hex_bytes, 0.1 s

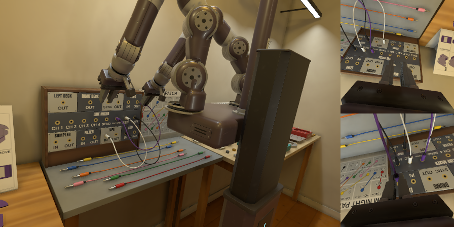R -110 160 963, -43 77 48, -75 0 -67, 12. L -227 122 713, -42 77 48, -76 -1 -65, 21. Base. Camera 456, 3 21 98, 99 -12 0

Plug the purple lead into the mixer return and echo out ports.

7DB7FA81C815800812FEA800800800800800800C56800800800
